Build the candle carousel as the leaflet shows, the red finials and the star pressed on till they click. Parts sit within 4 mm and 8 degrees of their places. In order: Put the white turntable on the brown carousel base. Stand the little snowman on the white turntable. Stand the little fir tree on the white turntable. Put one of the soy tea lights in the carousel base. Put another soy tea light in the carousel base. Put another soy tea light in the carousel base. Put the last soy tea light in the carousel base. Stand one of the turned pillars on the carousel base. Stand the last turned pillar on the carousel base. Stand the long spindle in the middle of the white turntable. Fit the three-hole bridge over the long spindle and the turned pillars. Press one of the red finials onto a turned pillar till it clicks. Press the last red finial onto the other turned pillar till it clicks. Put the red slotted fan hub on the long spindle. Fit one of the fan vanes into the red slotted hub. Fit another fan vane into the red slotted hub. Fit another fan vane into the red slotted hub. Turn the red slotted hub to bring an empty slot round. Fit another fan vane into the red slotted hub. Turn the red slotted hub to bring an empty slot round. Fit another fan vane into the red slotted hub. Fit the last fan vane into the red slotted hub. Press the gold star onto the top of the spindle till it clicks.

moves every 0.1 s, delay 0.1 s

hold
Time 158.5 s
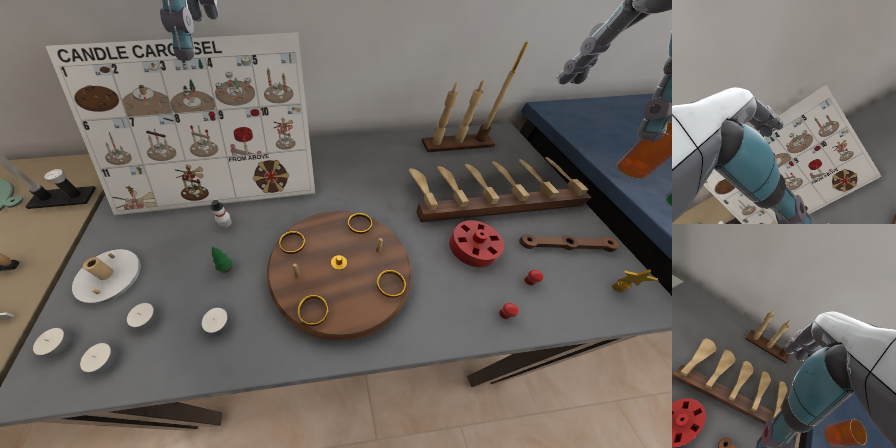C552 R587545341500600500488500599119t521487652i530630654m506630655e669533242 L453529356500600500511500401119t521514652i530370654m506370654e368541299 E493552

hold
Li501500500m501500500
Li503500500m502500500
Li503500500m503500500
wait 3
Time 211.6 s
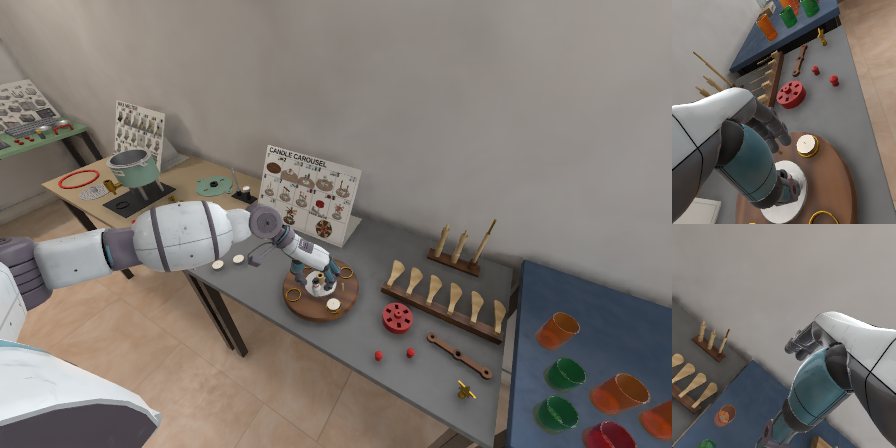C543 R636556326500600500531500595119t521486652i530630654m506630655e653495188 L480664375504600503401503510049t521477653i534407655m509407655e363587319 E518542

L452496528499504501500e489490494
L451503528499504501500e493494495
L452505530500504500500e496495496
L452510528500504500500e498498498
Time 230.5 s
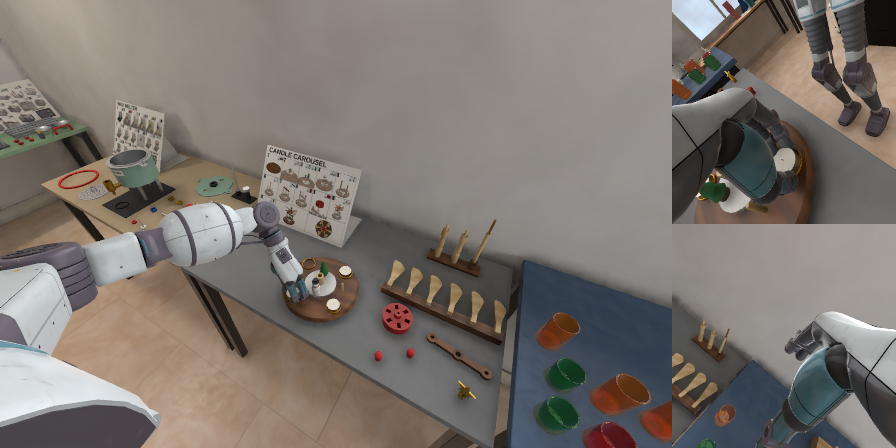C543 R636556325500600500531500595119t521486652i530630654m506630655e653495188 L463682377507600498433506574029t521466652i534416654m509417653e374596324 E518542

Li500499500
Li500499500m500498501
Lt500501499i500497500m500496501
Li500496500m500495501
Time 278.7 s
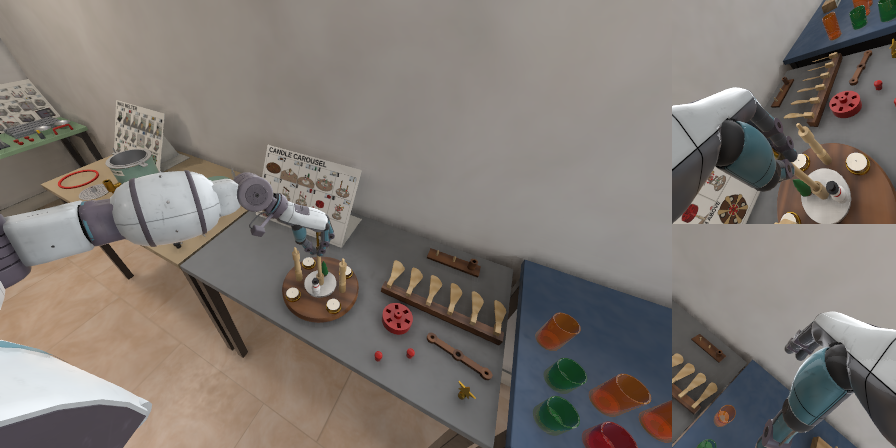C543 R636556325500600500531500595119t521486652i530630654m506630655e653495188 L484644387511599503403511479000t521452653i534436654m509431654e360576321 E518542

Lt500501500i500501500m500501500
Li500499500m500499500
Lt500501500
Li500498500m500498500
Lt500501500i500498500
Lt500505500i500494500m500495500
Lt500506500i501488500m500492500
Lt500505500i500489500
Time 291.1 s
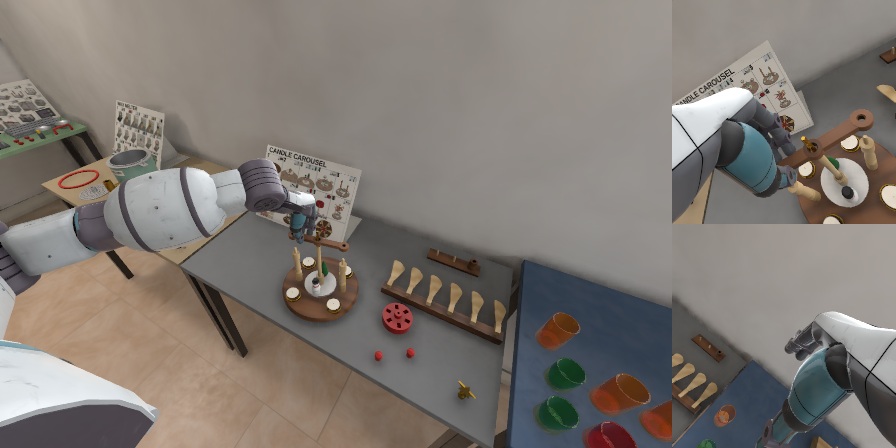C543 R636556326500600500531500595119t521486652i530630654m506630655e653495188 L475634391499600498465497406013t521461654i534427654m509428654e360581319 E518542

hold
hold
L500502500498500500500
L500504501496500500500
L501505501e503498504
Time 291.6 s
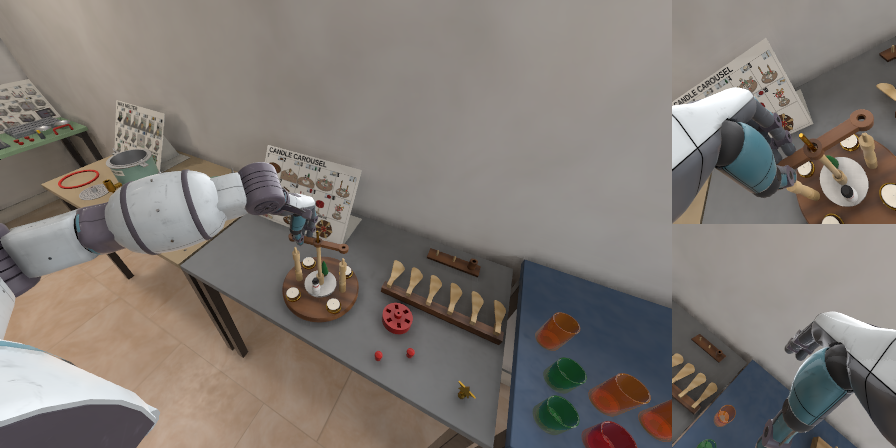C543 R636556326500600500531500595119t521486652i530630654m506630655e653495188 L475636391499600497465497406013t521461654i534427654m509428654e360581319 E518542

L501506501498499500500
L500506501
L500505500
L500503500
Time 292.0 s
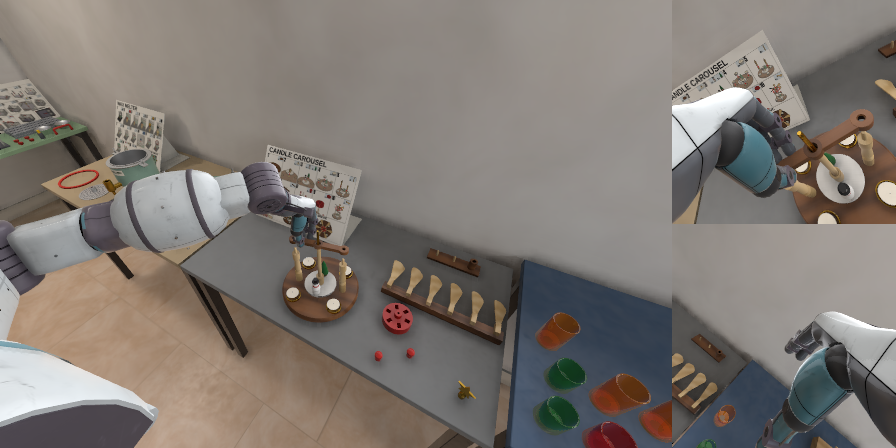C543 R636556325500600500531500595119t521486652i530630654m506630655e652495188 L475638391499600493466493406013t521461654i534427654m509428654e361581320 E518542

hold
hold
hold
L500506500500501500500
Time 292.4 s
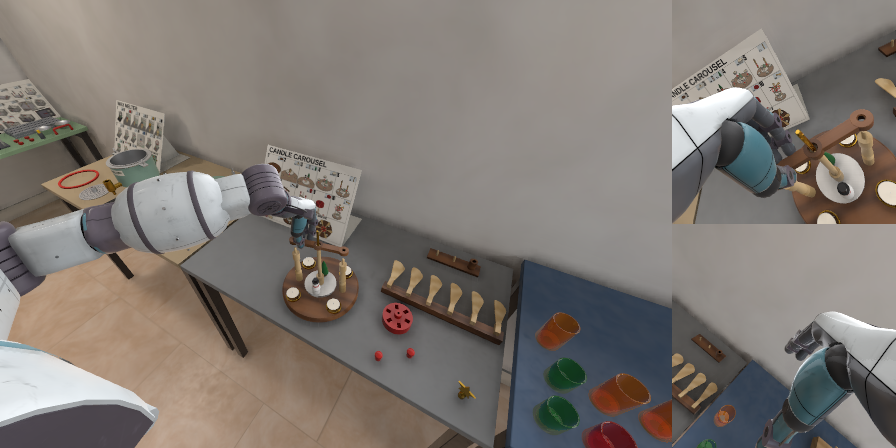C543 R636556325500600500531500595119t521486652i530630654m506630655e653495188 L475639391499600493466493406013t521461654i534427654m509428654e361582320 E518542

L500511499
L500514499
L500513500
L500511500
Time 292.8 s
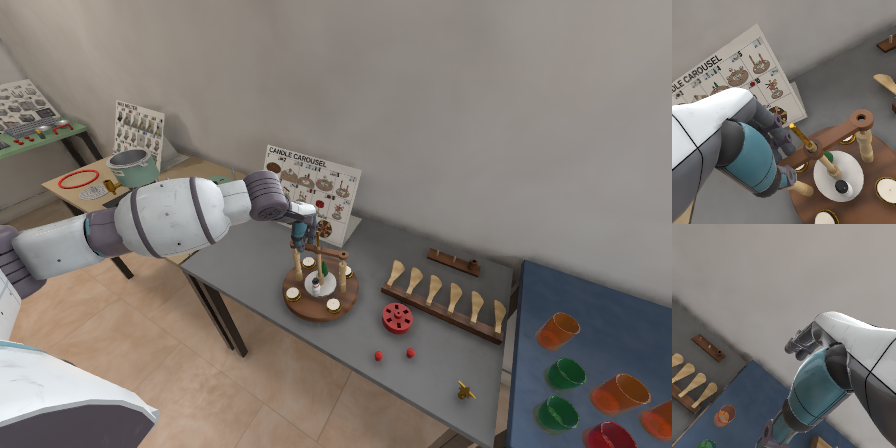C543 R636556325500600500531500595119t521486652i530630654m506630655e653495188 L475643391499600493465493407013t521461654i534427654m509428654e362583320 E518542

L500510500
L500510500
L500511500
L500510500
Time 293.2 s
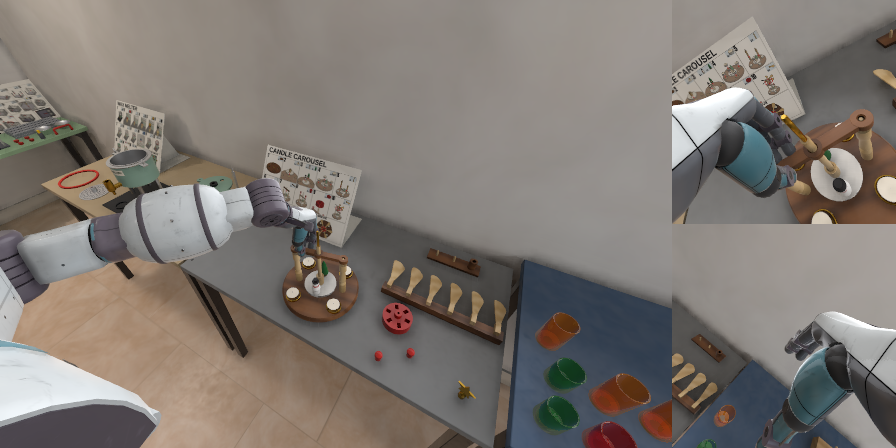C543 R636556325500600500531500595119t521486652i530630654m506630655e653495188 L475647391499600493465493407013t521461654i534427654m509428654e362585319 E518542

L500509500
L500506500
hold
hold
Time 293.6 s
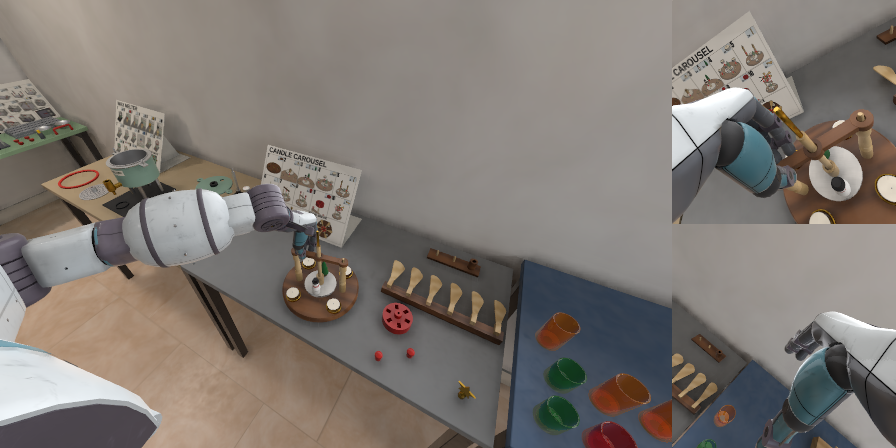C543 R636556326500600500531500595119t521486652i530630654m506630655e653495188 L475651391499600493465494407013t521461653i534427654m509428654e362586319 E518542

Lt500490498i499503500m500505498
Lt500497499i500501500m500502499
Lt500501500i500500499m500499500
Li500499500
Li500499500m500499500
Lt500501500i500498500m500499500
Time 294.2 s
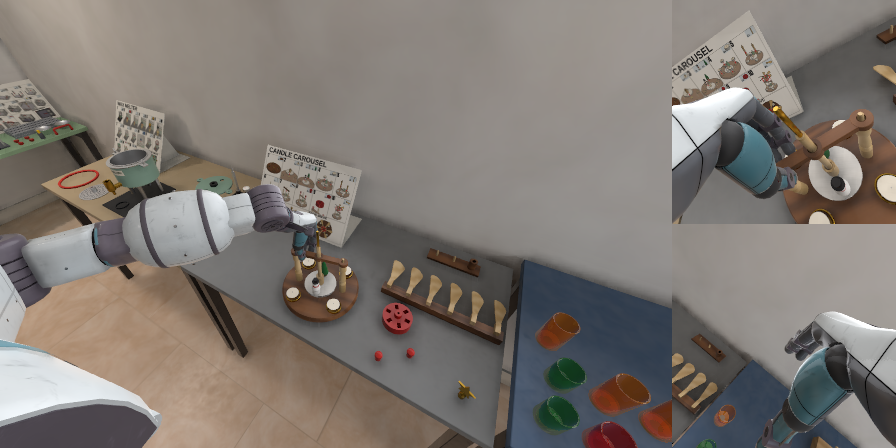C543 R636556325500600500531500595119t521486652i530630654m506630655e653495188 L475651391499600493465493407016t521463654i534425654m509427654e362586319 E518542

Lt500502500i500497500m500497500
Lt500503500
Lt500501500i500499500
Lt500499499m500498500
Li500499500m500498500
hold
Lt500499500
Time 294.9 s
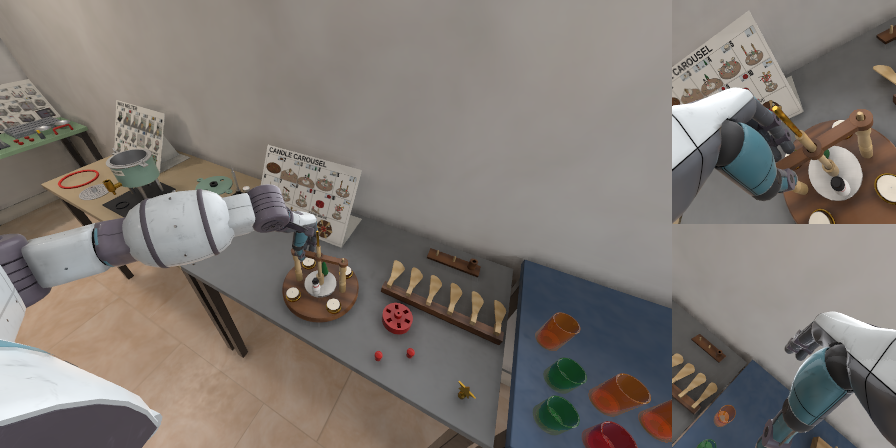C543 R636556325500600500531500595119t521486652i530630654m506630655e653495188 L475651391499600493465493407021t521464653i534423654m509423654e362586319 E518542

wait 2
L499494500t500502500i500498500m500497500
L498487499
L496477493500501500500
L493469485500502501500t501502500i500498500m500498500
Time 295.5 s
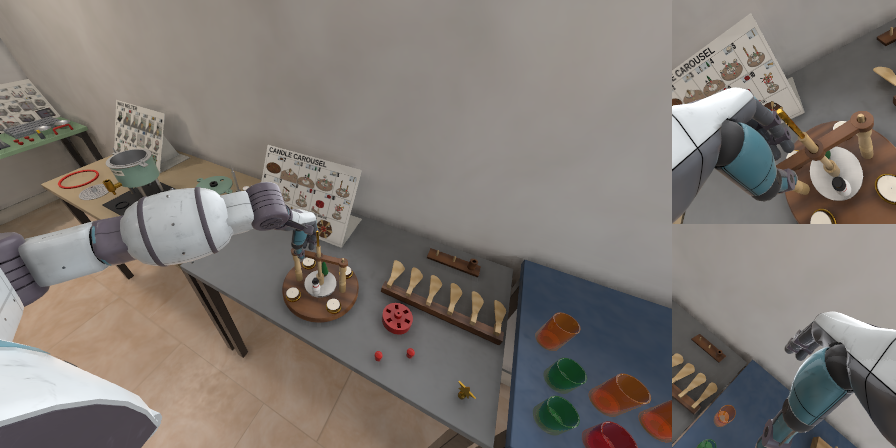C543 R636556325500600500531500595119t521486652i530630654m506630655e653495187 L474648391499600494465494407024t521464653i534420654m509420654e362585318 E518542

L494463476501503501500t501503500i500496500m500497500
L496464468501504502500
L503475462501505503500t500502500e490484496
L510488459502506503500
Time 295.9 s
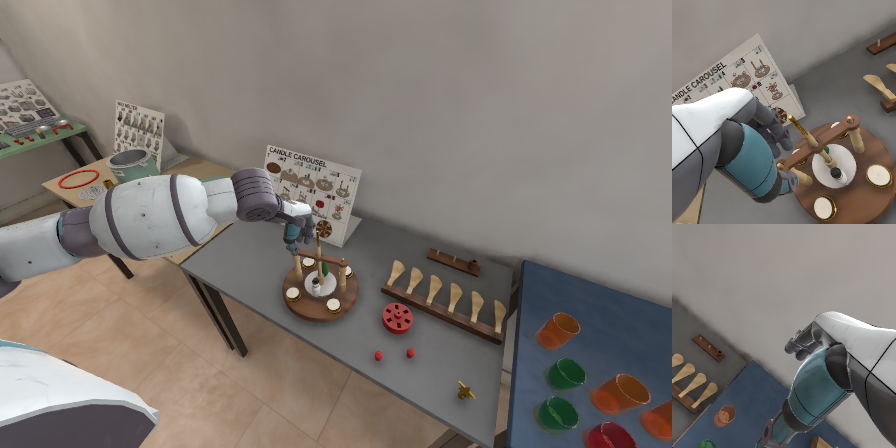C543 R636556326500600500531500595119t521486652i530630654m506630655e653495188 L472634382497600495461495408030t522467653i534417654m509417654e356578316 E518542

L518504458502507504500
L524515457502508504500
L528523460503509504500
L531526463503509503500
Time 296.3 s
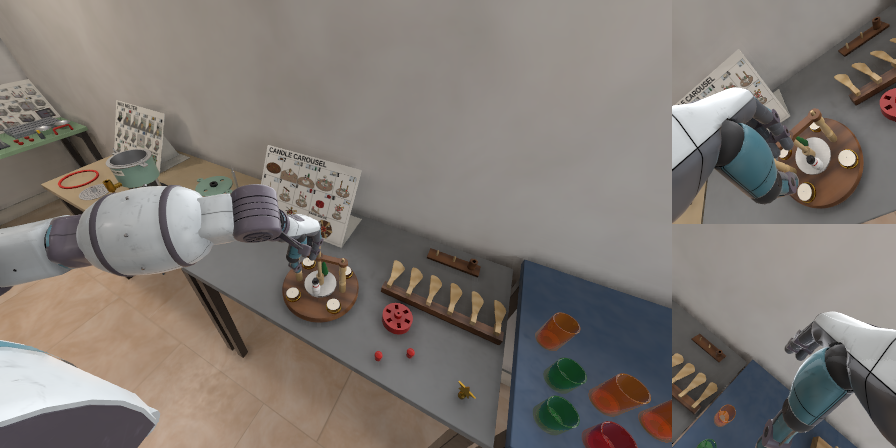C543 R636556325500600500531500595119t521486652i530630654m506630655e653495188 L477633366493600499454496411031t521468653i534416654m509416654e357579316 E518542

L533528466503508503500
L534529469503507503500
L536530471503508503500e533535510
L537530472504508503500e535534509
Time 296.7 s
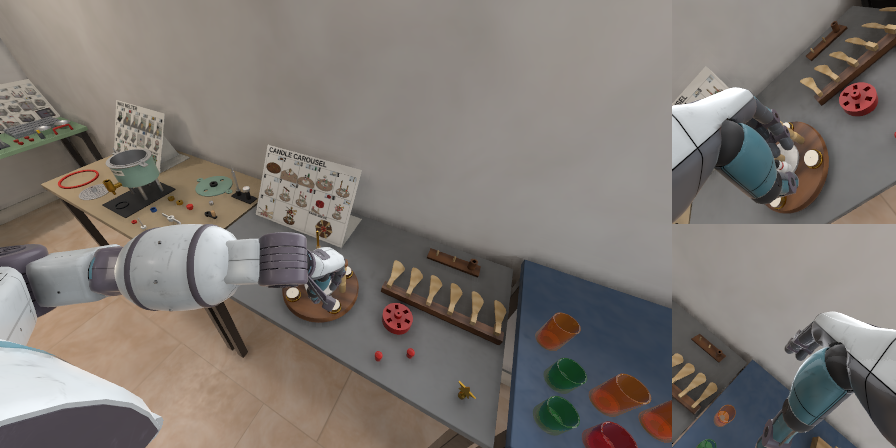C543 R636556325500600500531500595119t521486652i530630654m506630655e653495188 L491645350488599506443498418031t521468653i534416654m509416654e367593319 E518542

L538529474504508503500e537535507
L539529475504507502500e538535504
L539530476504507502500e539534503
L538531477504507502500e539532501
